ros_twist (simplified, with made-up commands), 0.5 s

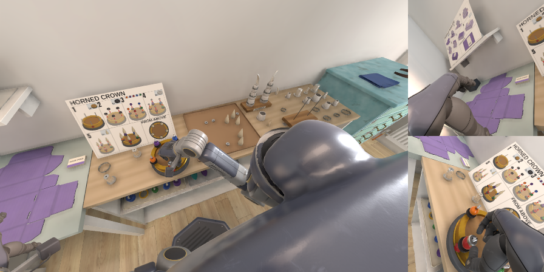R 404 -98 94, 4 2 -100, 90 44 4, 15, tips 17 26 106, 17 67 108, 7 44 71, -10 41 63, -21 38 56. L 400 330 202, 54 17 -83, -79 -24 -56, 96, tips 15 12 123, 21 -106 124, 4 -106 125, -13 -107 122, -28 -104 102. Base. Head -37 52. Camera 92 -45 634, 50 -37 -78, -60 -80 0

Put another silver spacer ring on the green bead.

right_twist: {linear: {x: 0.056, y: -0.113, z: 0.059}, angular: {x: 0.00, y: 0.00, z: -0.16}}
right_gripper: {position: 0.017}
right_thumb: {thumb_x: 0.001, thumb_y: -0.004, thumb_z: 0.001}
right_index: {index_x: 0.000, index_y: 0.004, index_z: 0.000}
right_middle: {middle_x: 0.000, middle_y: 0.000, middle_z: 0.000}
right_ring: {ring_x: 0.000, ring_y: 0.000, ring_z: 0.003}
right_little: {little_x: -0.001, little_y: 0.000, little_z: 0.005}
left_twist: {linear: {x: 0.000, y: 0.000, z: 0.000}, angular: {x: 0.00, y: 0.00, z: 0.00}}
left_gripper: {position: 0.096}
left_thumb: {thumb_x: 0.000, thumb_y: 0.000, thumb_z: 0.000}
left_index: {index_x: 0.000, index_y: 0.000, index_z: 0.000}
left_middle: {middle_x: 0.000, middle_y: 0.000, middle_z: 0.000}
left_ring: {ring_x: 0.000, ring_y: 0.000, ring_z: 0.000}
left_little: {little_x: 0.000, little_y: 0.000, little_z: 0.000}
cmd_vel: {linear: {x: 0.000, y: 0.000}, angular: {z: 0.000}}
head: {pan: 0.00, tilt: 0.00}
